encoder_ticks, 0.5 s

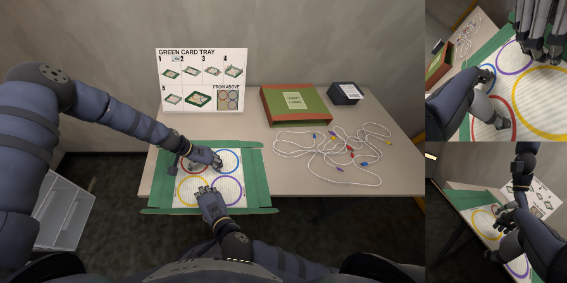R joints -4 25 -69 124 -38 -60 54, 296 33 842, 31 16 -94, 84 41 35, 53, tips 15 10 125, 21 77 126, 4 77 125, -12 78 122, -28 79 109. L joints 92 17 -144 92 5 9 72, 446 33 815, 2 -2 -100, -1 100 -2, 96, tips 13 9 122, 21 -106 124, 2 -110 125, -13 -107 121, -28 -104 102. Torso joints 762. Base. Head 0 54. Camera 120 0 1463, 58 0 -81, 0 -100 0
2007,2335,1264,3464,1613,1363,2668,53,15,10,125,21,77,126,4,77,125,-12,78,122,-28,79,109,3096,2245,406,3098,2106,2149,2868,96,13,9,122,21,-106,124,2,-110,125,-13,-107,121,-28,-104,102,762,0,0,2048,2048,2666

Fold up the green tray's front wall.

2087,2205,1355,3422,1822,1127,2568,34,14,30,122,21,77,126,4,77,125,-12,77,122,-28,79,109,3092,2223,389,3084,2112,2152,2881,88,18,8,123,21,-106,124,4,-106,127,-13,-107,122,-28,-104,103,760,0,0,2048,2048,2666
